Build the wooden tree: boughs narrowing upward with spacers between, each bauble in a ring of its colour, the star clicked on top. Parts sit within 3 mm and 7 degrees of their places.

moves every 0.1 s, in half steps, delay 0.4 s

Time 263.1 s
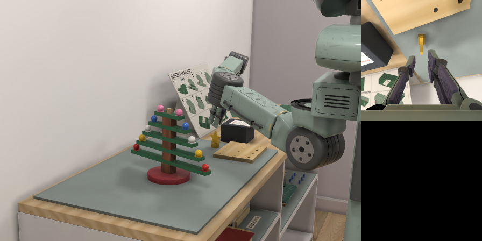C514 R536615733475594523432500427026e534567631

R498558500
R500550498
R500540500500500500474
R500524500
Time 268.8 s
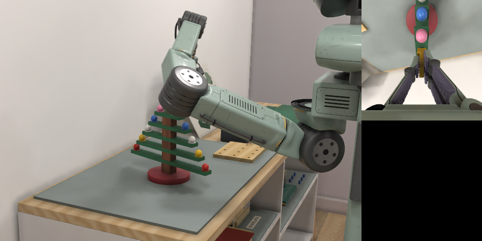C514 R493577646475594523433500426007e502554549

R500520500
R500522500
R500526500
R500528500
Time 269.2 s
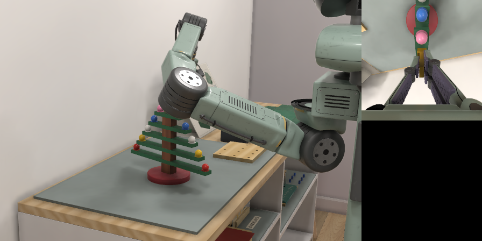C514 R493579646474594524433500426007e502555548

hold
hold
R500512500
R500498500
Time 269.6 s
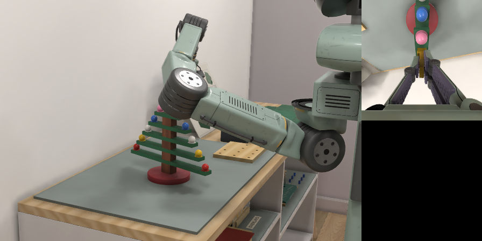C514 R493579646473593525433501426008e502555547

R500496500
hold
hold
R500498500500500500520
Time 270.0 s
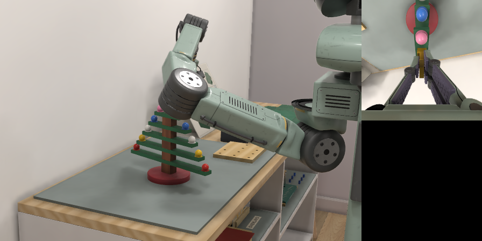C514 R493579646474593524433500426008e502555548

R500500500
hold
hold
hold
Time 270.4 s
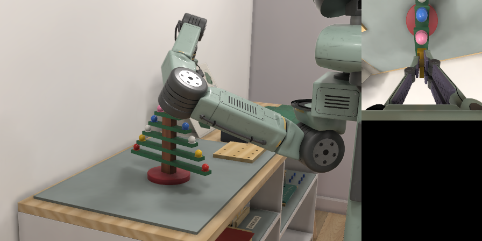C514 R493579646475594523433500426008e502554548

hold
R500482500500500500540
R502458500500500500540
R505436497500500500540
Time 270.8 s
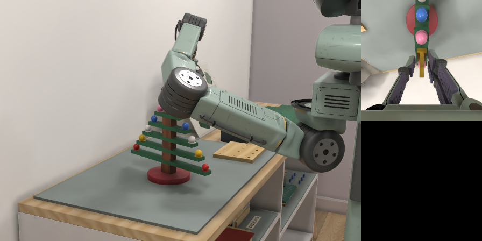C514 R493579646474594523433500426028e502554548

R512428489500500500540
R534448470500500500540
R556476448500500500540
R562496441498500500540
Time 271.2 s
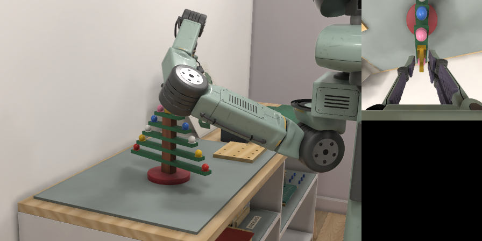C514 R493573646475594523433500426028e503550549

R559502443498500500540
R547504454500500498540
R534504468500500498536
R517504484
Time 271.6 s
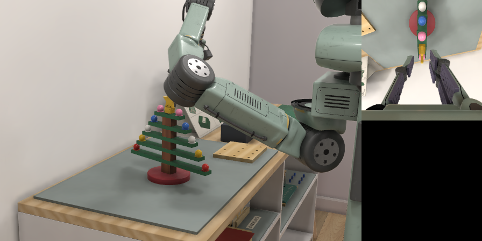C514 R502563638474594524433500426041e506547543

R505502495
hold
hold
hold
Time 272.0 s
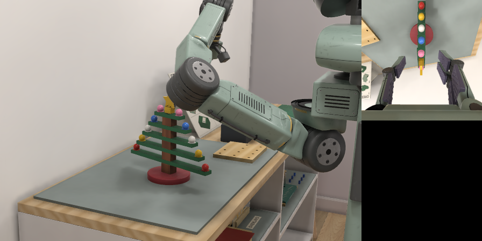C514 R511564629474594524433500426076e508547537

hold
hold
hold
hold
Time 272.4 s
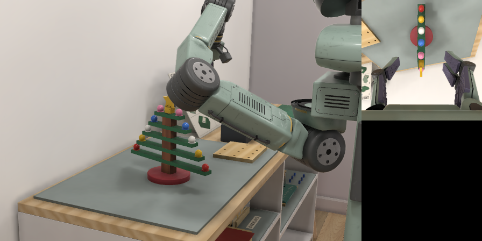C514 R511564629475594523433500426090e508547537

hold
hold
hold
hold
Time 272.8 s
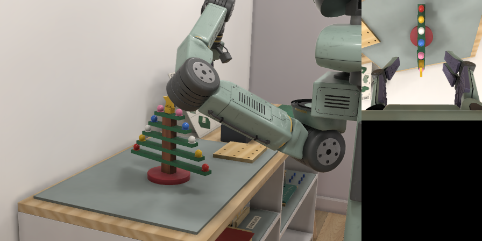C514 R511564629475594523433500426090e508547537

hold
hold
hold
hold
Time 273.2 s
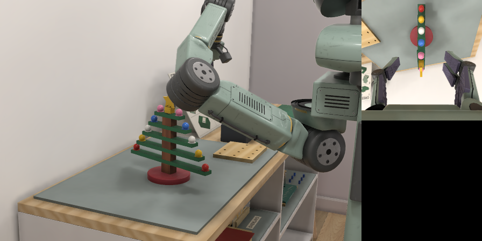C514 R511564629475594523433500426090e508547537

done
